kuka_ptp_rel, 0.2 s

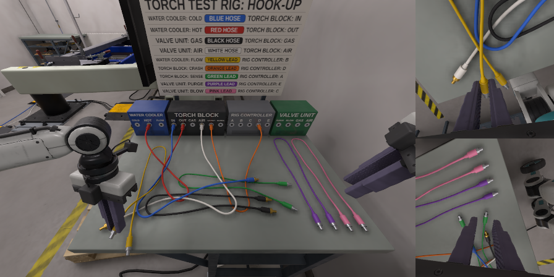R joints 125 88 -105 126 107 -95 -18, 338 -341 182, 11 17 -98, -85 53 0, 27. L joints 86 54 -91 120 98 -97 -129, 316 234 55, -27 7 -96, -26 -97 0, 14. Torso joints 371. Base. Head -2 41. Camera 154 -2 489, 76 -2 -65, -3 -100 0

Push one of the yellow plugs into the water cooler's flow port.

R: PTP_REL {A1 0.04, A2 0.09, A3 0.04, A4 0.08, A5 0.02, A6 -0.06, A7 0.01}
L: PTP_REL {A1 1.06, A2 -3.34, A3 2.56, A4 -8.22, A5 4.78, A6 0.20, A7 12.49}
L: GRIP(0.1)
